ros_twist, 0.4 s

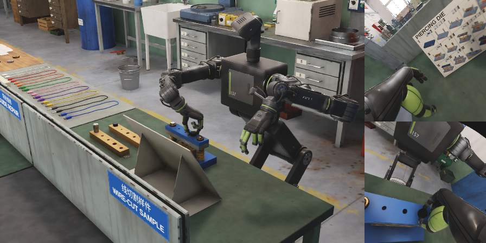R 438 54 147, 0 -1 -100, -93 36 0, 12, tips 15 28 124, 15 67 126, 7 43 74, -10 40 66, -21 39 60. L 438 396 210, 0 0 -100, -100 -1 0, 68, tips 15 -5 124, 24 -88 126, 6 -89 125, -10 -40 66, -21 -39 59. Base. Camera 1504 1343 939, -56 -72 -41, -78 63 -3

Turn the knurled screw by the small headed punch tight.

right_twist: {linear: {x: -0.001, y: -0.001, z: -0.001}, angular: {x: -0.01, y: 0.00, z: -0.52}}
right_gripper: {position: 0.000}
right_thumb: {thumb_x: 0.002, thumb_y: 0.014, thumb_z: -0.005}
right_index: {index_x: 0.004, index_y: -0.028, index_z: -0.006}
right_middle: {middle_x: 0.000, middle_y: -0.001, middle_z: -0.007}
right_ring: {ring_x: 0.000, ring_y: 0.000, ring_z: -0.007}
right_little: {little_x: -0.001, little_y: 0.000, little_z: -0.005}
left_twist: {linear: {x: 0.000, y: 0.000, z: 0.000}, angular: {x: 0.00, y: 0.00, z: 0.00}}
left_gripper: {position: 0.068}
left_thumb: {thumb_x: 0.000, thumb_y: 0.000, thumb_z: 0.000}
left_index: {index_x: 0.000, index_y: 0.000, index_z: 0.000}
left_middle: {middle_x: 0.000, middle_y: 0.000, middle_z: 0.000}
left_ring: {ring_x: 0.000, ring_y: 0.000, ring_z: 0.000}
left_little: {little_x: 0.000, little_y: 0.000, little_z: 0.000}
cmd_vel: {linear: {x: 0.000, y: 0.000}, angular: {z: 0.000}}
